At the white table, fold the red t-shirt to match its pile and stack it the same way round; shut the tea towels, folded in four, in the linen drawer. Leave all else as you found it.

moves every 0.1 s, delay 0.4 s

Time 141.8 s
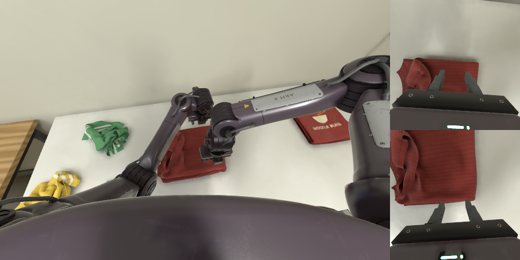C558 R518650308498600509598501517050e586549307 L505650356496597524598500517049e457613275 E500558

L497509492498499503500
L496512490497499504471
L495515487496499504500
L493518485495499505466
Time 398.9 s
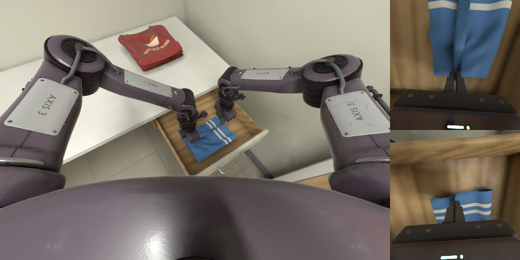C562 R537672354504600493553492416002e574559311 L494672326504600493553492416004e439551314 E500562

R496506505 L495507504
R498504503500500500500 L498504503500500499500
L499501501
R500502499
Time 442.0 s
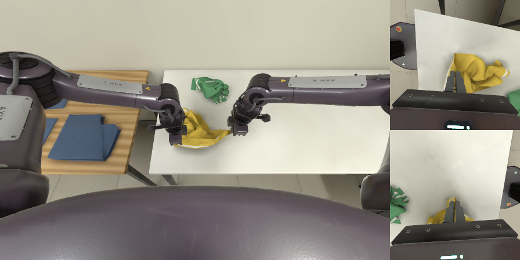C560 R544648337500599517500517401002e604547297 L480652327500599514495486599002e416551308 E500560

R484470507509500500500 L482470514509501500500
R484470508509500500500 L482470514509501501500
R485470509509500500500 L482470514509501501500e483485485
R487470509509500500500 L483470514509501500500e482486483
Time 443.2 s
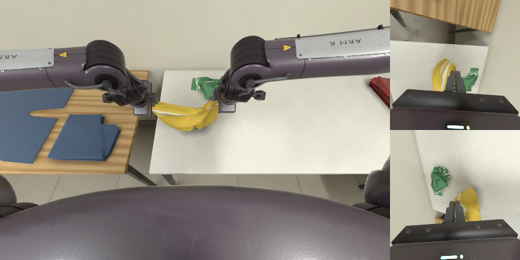C560 R525609349500582557500557418002e595529300 L457611347500585553500447585002e390533289 E500560

R495469511510500500500e494489497 L493465514511500500500
R496468512510500500500e494486495 L494465513510500500500
R496468511509500500500e491479492 L495466513511500500500
R497472509508500500500e493483492 L497470511510500500500
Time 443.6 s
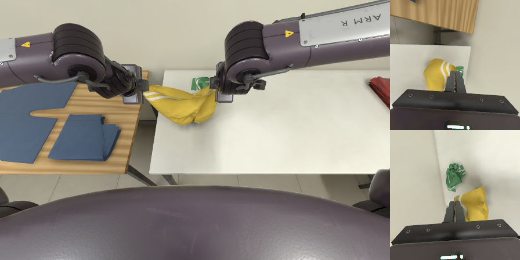C560 R522595355500572569500569428002e590517299 L453597354500574568500432574002e385531282 E500560

R499477507507500500500e497491495 L498475508507500500500
R500483505506500500500 L499480506506500500500
R500487504504500500500 L500486504504500500500
L500493501502500500500
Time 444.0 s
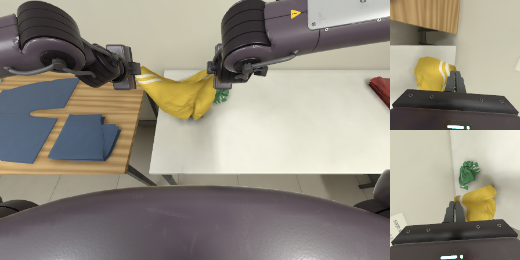C560 R520581360500562579500579438002e587510296 L450582360500562578500422562002e382530276 E500560

hold
hold
hold
hold
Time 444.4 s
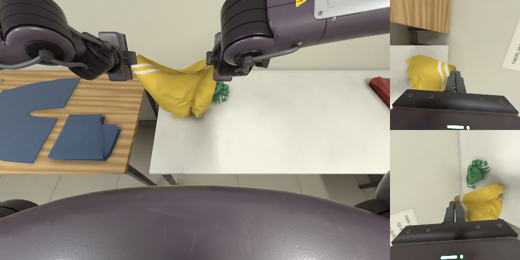C560 R519574363500556583500583444002e586507294 L449575363501556583500417556002e381529275 E500560

L502499499
R502499499 L503499499
hold
R502499498 L502499498
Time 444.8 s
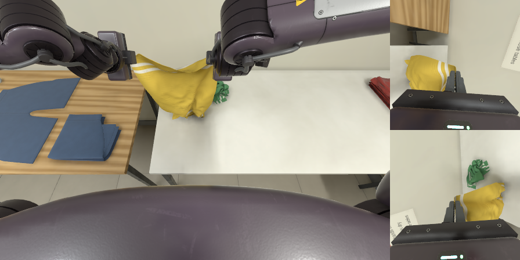C560 R519575363500556583500583444002e586506294 L449574363501556583500417556002e381529274 E500560

hold
hold
hold
R501496499e499497501 L501496499e502495502
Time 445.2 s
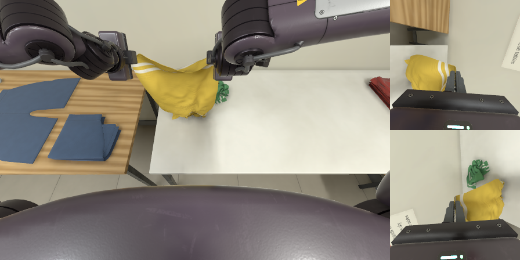C560 R519575363500556583500583444002e586507294 L449574363501556583500417556002e381529275 E500560

R501489499e499491501 L501489499e502488502
R501482499e500484501 L501481498e501482502
R501476498e500480500 L501476498e501479502
R501472498e501478499 L501472498e502477502
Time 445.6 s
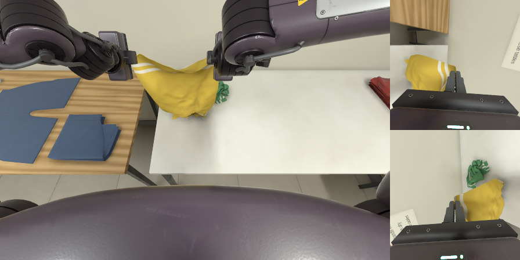C560 R519574363500556583500583444002e586507294 L449575363501556583500417556002e381529275 E500560

R501475498e500480500 L501475498e502478502
R501478498e500481501 L501478499e502479502
R501481499e499482502 L501480499e501480503
R501480499e499481502 L501479499e501480503
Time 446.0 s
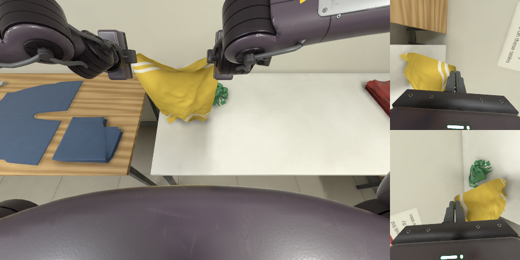C560 R519573363500556583500583444002e586507293 L449573363500556583500417556002e381530275 E500560

R501479499e499480501 L501479498e501479502
R501478498e499480501 L501478498e501479502
R501480498e499481502 L501480498e501480502
R501486498e498483503 L500485498e501482503
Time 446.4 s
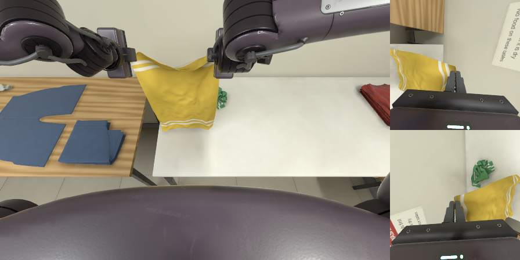C560 R519573363500556583500583444002e587507293 L450573363500556583500417556002e382529275 E500560

R501493498 L501493499
L501498499
hold
hold
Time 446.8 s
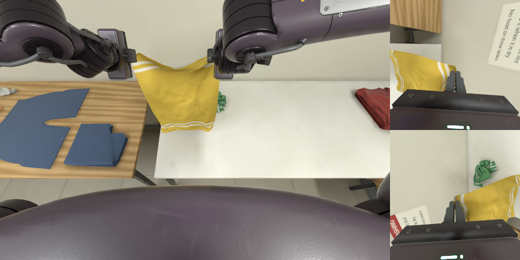C560 R519574363500556583500583444002e587507293 L449574363500556583500417556002e382529275 E500560

hold
hold
B500497500
R501499499 B501490500
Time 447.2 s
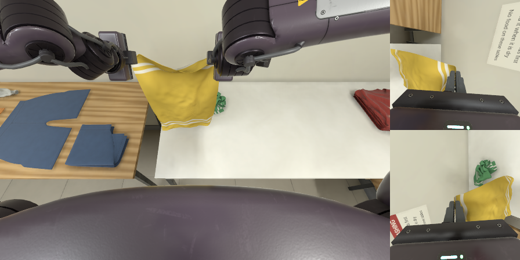C560 R519574363500556583500583444002e586506293 L449575363501556583500417556002e381529274 E500560

B503481500
B504473500
B505465500
B506458500
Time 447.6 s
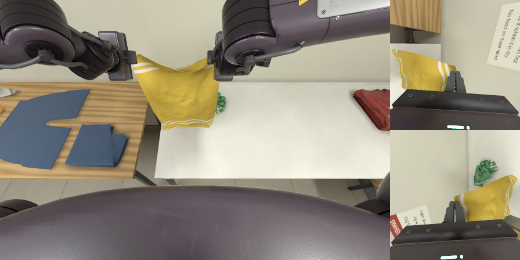C560 R520574363500556583500583444002e587506293 L450574363501556583500417556002e382529275 E500560

B507452500
B507448500
B507444500
B508440500
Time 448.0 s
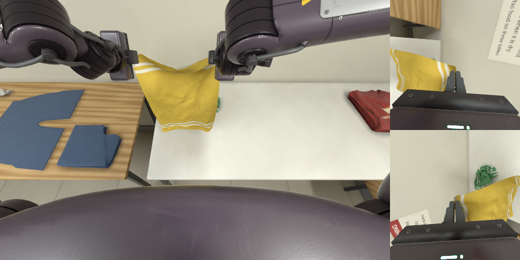C560 R521574363500556583500583444002e586506293 L451574363501556583500417556002e381528275 E500560

B509438500
B509437500
B508437500
B508438500
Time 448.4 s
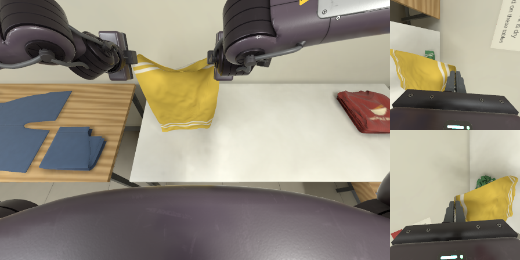C560 R520574363500556583500583444002e584506293 L450574363501556583500417556002e379529274 E500560

B508440500
B508444500
B507448500
B506454500
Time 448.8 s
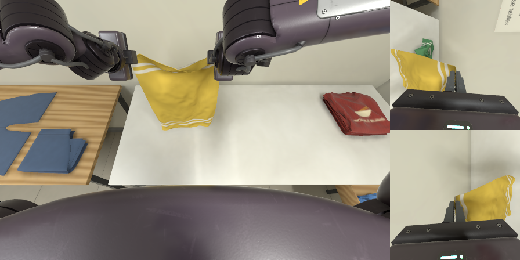C560 R520574363500556583500583444002e583506292 L449574363500556583500417556002e378529274 E500560

B506460500
B505466500
B504474500
R497499498 B502482500
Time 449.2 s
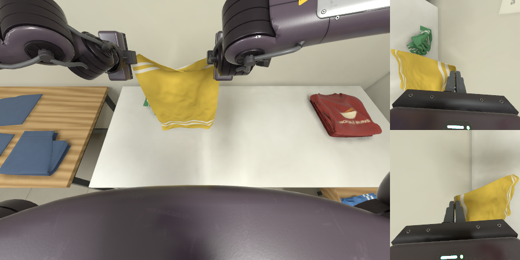C560 R519574363500556583500583444002e583506293 L449574363500556583500417556002e378529274 E500560

B501490500
B501495501
B503492501
B507482500
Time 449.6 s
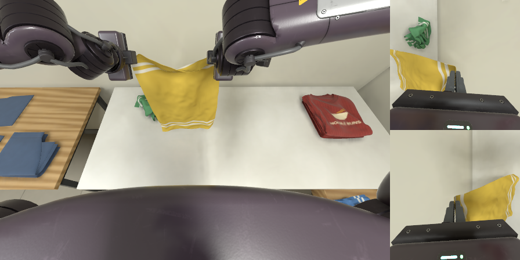C560 R519574363500556583500583444002e584506293 L449574363500556583500417556002e379529274 E500560

B511470500
B514461500
B517453499
B519447499
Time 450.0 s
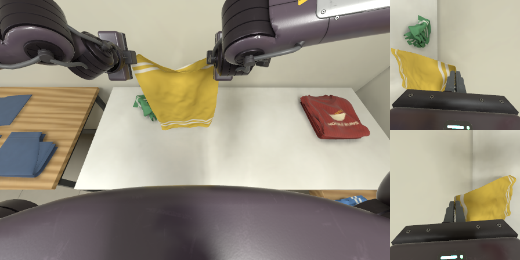C560 R520574363500556583501583444002e587506294 L450574363501556583500417556002e382529275 E500560

B521443500
B522441501
B522441501
B521443500
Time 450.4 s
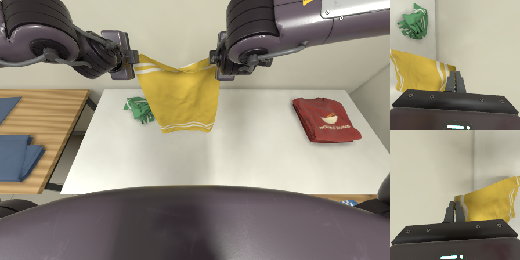C560 R521575363500556583500583444002e585507292 L451574363501556583500417556002e380528275 E500560

B519446500
B518451500
B516457500
B512466500
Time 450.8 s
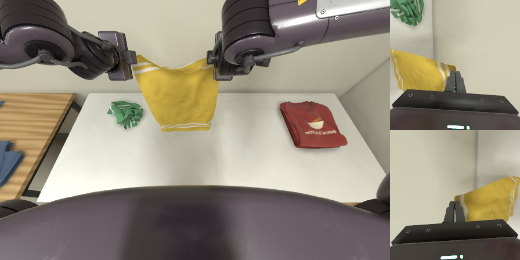C560 R519574363500556583500583444002e583506292 L449574363501556583500417556002e378529273 E500560

B508475500
B505486500
hold
hold
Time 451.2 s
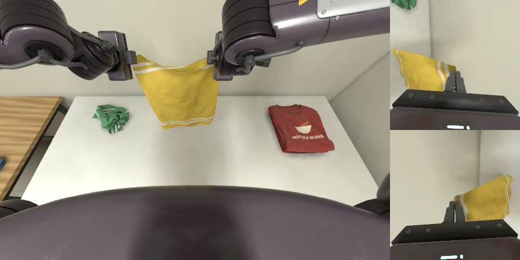C560 R519574363500556583500583444002e583506292 L449574362500556583500417556002e378529273 E500560

hold
hold
hold
hold
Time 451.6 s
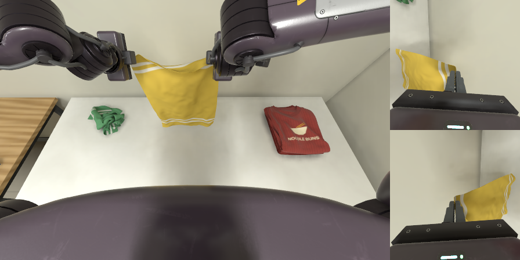C560 R519574362500556583500583444002e585506293 L449574362500556583500417556002e380529274 E500560

hold
hold
hold
hold
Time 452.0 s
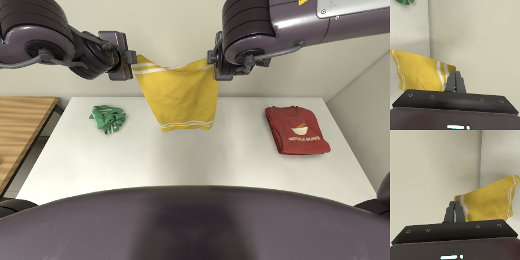C560 R520574363500556583500583444002e587506293 L450574363501556583500417556002e382529275 E500560

E500501
E500505
E500509
hold
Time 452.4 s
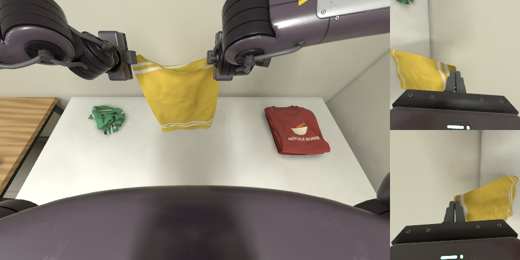C560 R519574363500556583500583444002e586506293 L449574363501556583500417556002e381529274 E500560

hold
hold
hold
hold
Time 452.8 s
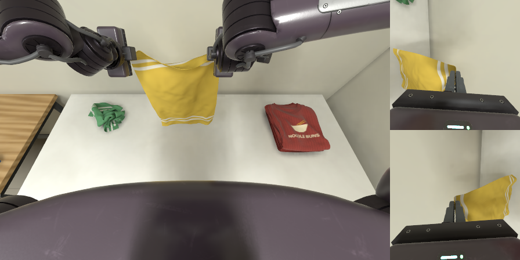C561 R519574363500556583500583444002e586506294 L449574363501556583500417556002e381528275 E500561

hold
hold
hold
hold
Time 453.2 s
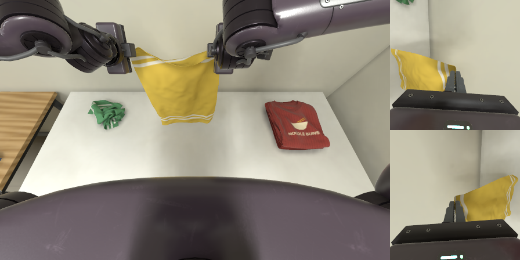C562 R519574363500556583500583444002e586506294 L449574363501556583500417556002e381528275 E500562

hold
hold
hold
hold
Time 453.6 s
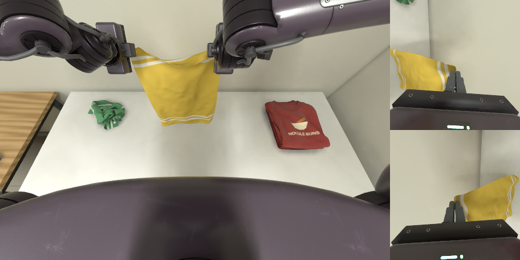C562 R519574363500556583500583444002e586506294 L449574363501556583500417556002e381528275 E500562

hold
hold
hold
hold
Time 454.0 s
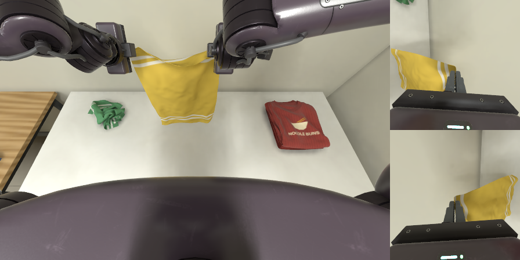C562 R519574363500556583500583444002e586506294 L449574363501556583500417556002e381528275 E500562

R502500501 L501500501499500500500
R502502503499500500500 L500501503
R502503506497500500500 L499503506498500500500
R502504509497500500500 L498504509497500500500
R503505511496500500500 L498505512496500500500
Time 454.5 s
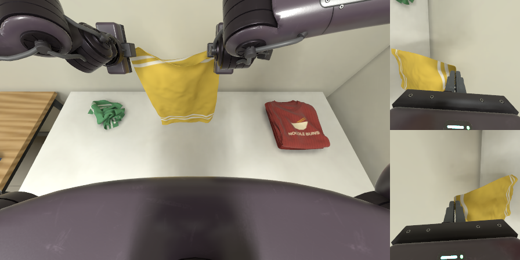C562 R519574363500556583500583444002e586506294 L449574363501556583500417556002e381528275 E500562

R503506513495500500500 L498506513495500501500
R503506514495500501500 L498506514495500501500
R504506513496500500500 L498506514495500500500
R504506511496500500500 L498505511496500500500
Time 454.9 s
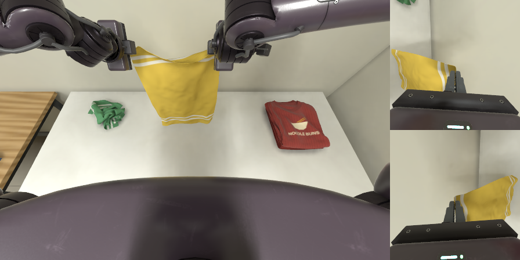C562 R520576367500559581500581441002e587507295 L448576367501559581500419559002e382528276 E500562

R503504509497500500500 L498504508497500500500
R502503506498500500500 L498502506498500500500
R501501503498500500500 L499501504498500500500
R501500501 L500500501
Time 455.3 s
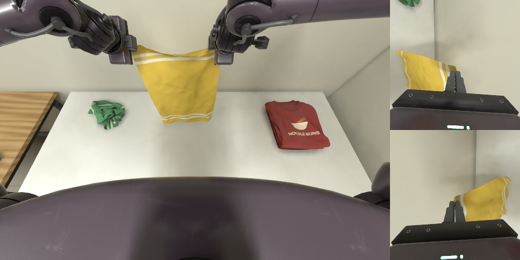C562 R521579374500565576500576435002e587510296 L447579374500566575500425566002e384528280 E500562

hold
hold
hold
hold
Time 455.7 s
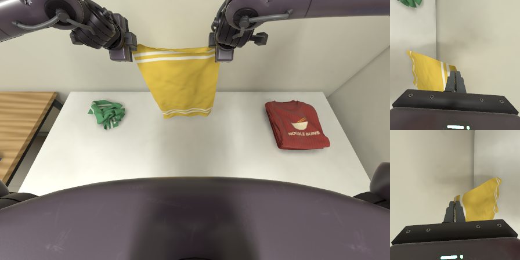C562 R522580377500568573500573432002e587511297 L446580377501568573500427568002e386528282 E500562

hold
hold
hold
hold
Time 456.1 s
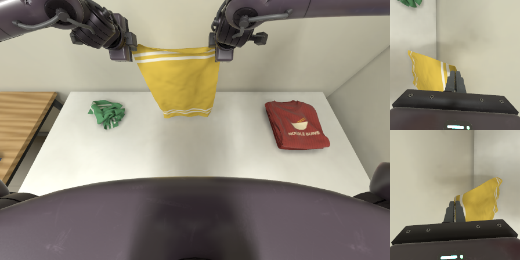C562 R522580377500568573500573432002e587511297 L446580377500568573500427568002e386528282 E500562

R501502495499500500500 L501502495499500500500
R501505491497500500500 L501504491497500500500
R501509487495500500500e499500501 L501507486494500500500
R501513484493500500500e499501501 L501510482492500500500
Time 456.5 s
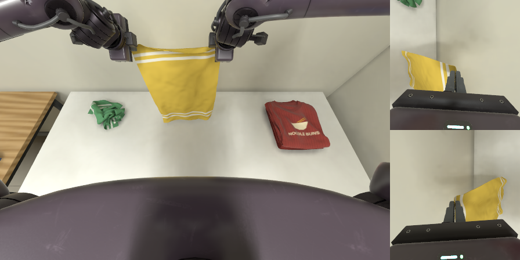C562 R522580377500568573500573432002e587511297 L446580377500568573500427568002e386528282 E500562

R501516480491500500500e500503502 L500513478491500501500e503497502
R501519476490500501500e501505503 L500515475489500501500e503497501
R501519475489500500500 L501516473489500500500e502499502
R502519474489500500500 L501516473489500500500
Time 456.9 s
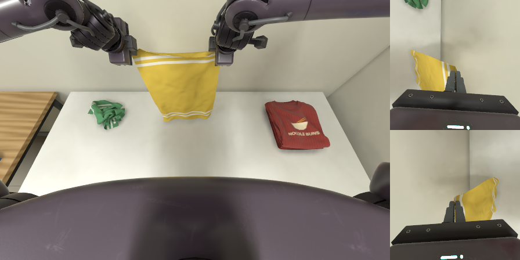C562 R522584373500572569500569428002e587511297 L446583373501573568500432573002e386528282 E500562

R501517473491500500500 L500515473491500500500
R501516473492500500500 L501515472492500500500
R501515472493500500500 L501514472493500500500
R501515471493500500500 L501513472493500500500e499497497
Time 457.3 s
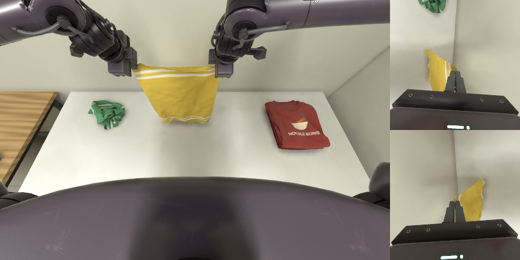C562 R522592364500582557500557418002e587512298 L446590363500583556500444583002e386528281 E500562

R501515471493500500500 L501514472493500500500e500492496
R501514472493500500500 L501514472493500500500
R501514472493500500500 L501514472493500500500
R501514472492500500500e500503502 L500514472493500501500e500496498
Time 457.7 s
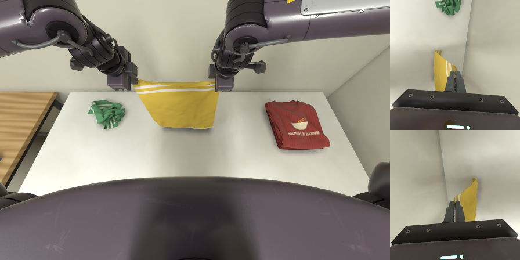C562 R522599352500588547500547412002e588515298 L446597351500589546500454589002e384529280 E500562

R500515472492500500500e499503502 L500514472493500500500e501494498
R500515472493500500500 L501513472493500500500
R501515471493500500500 L501514472493500500500
R501515472494500500500 L501515473494500500500
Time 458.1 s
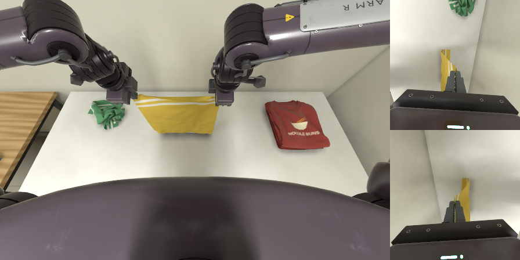C562 R522606340500593537500537407002e589517299 L446604339500593536500464593002e383528278 E500562

R501516473494500500500 L501516473494500500500
R501516473495500500500 L501516473495500500500
R501517473495500500500 L500516474495500500500
R501517473495500500500e497506504 L500517474495500500500
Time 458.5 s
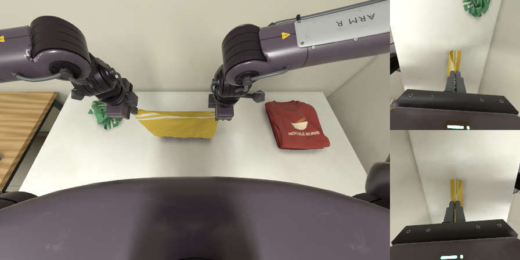C562 R522613328500596527500527404002e589519300 L446610327500596527500473596002e382528276 E500562

R501517473495500500500 L501516473496500501500e499503501
R500516473496500501500 L501516473496500501500e500503502
R501516473496500501500 L501516474495500500500e499505501
R501517473495500500500 L501517474495500500500
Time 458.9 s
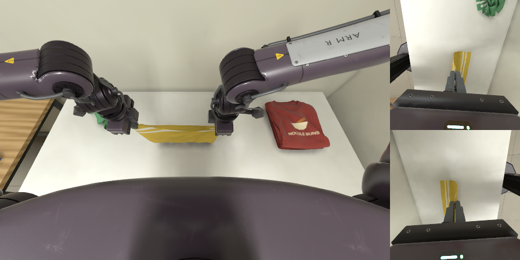C562 R522621317500598519500519402002e589523302 L446618316500598519500481598002e380531275 E500562

R500519475495500500500 L501518475495500500500
R500521476495500500500 L501520477495500500500
R501523480496500500500 L500523481496500500500
R501525484496500500500 L500525485497500500500
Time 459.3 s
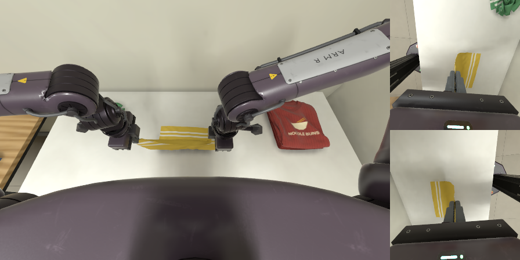C562 R522628305500599513500513401002e587526305 L446626305500599512500488599002e380534275 E500562

R501528488497500500500 L501527488497500500500
R501529491497500500500 L501528491497500500500e503519508
R501525493497500500500 L501525493497500500500e501520504
R501520495498500500500 L501520495498500500500
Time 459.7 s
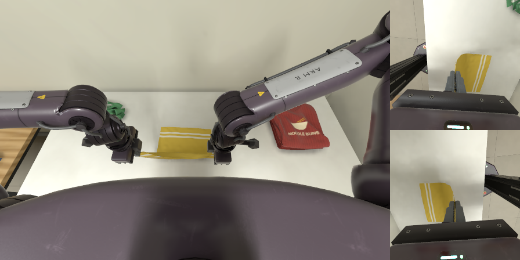C562 R522638296500600506500506400002e585533308 L446635296500600506500494600002e380538276 E500562

R501515496 L501514496499500500500
R502510496499500501500 L501510496
R501505497
L501500498
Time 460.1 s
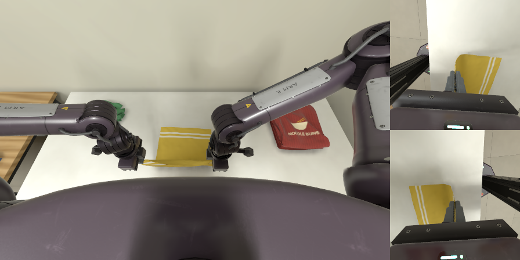C562 R522650293501600501500501400002e582542310 L446647293500600501500499600002e380546278 E500562

hold
hold
hold
hold
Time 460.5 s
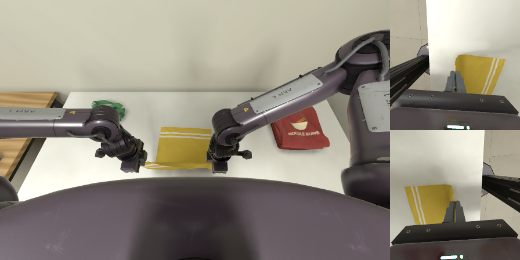C562 R522654292500600500500500400002e582546310 L446651292500600500500500600002e381548280 E500562

hold
L501499500
hold
hold
